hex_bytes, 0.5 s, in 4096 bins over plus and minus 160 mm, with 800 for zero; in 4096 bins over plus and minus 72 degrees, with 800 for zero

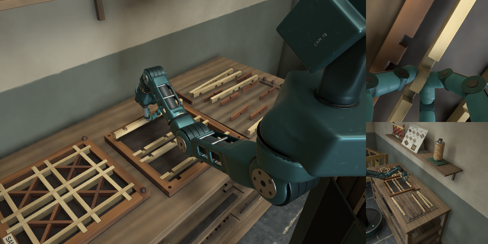R -128 681 948, 9 98 15, 71 4 -70, 7, tips 0 -22 151, 6 3 148, -6 3 148. Base. Camera 745, 0 60 80, 100 0 0

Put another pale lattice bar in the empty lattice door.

8878068407F080B81FF61800800800800800800800800800800800800
